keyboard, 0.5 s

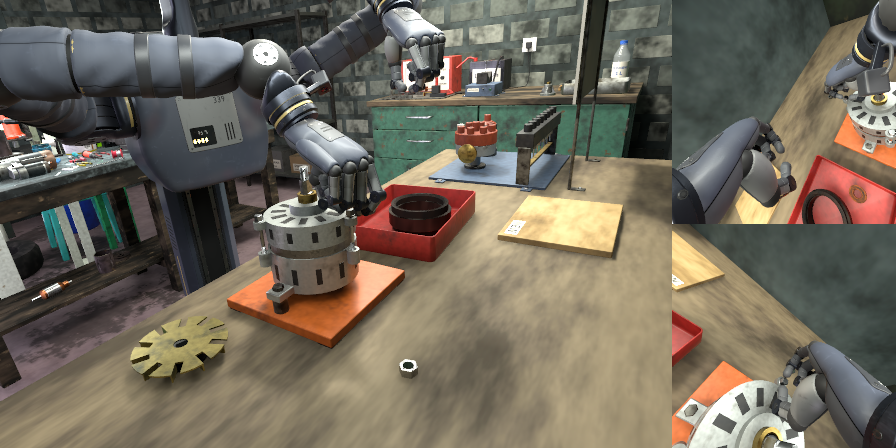R -2 204 529, -1 100 0, 83 0 -56, 5, tips 18 33 106, 18 62 108, 7 43 69, -10 41 60, -22 40 55. L 112 72 708, 0 100 -1, -39 1 92, 6, tips 18 -32 106, 18 -62 108, 7 -44 74, -10 -40 66, -21 -39 60. Camera 345, -3 37 93, 100 9 0

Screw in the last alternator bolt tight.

R> d2 s1 q44 middle -1 0 4 ring 0 1 4 little -1 0 1 L> x1
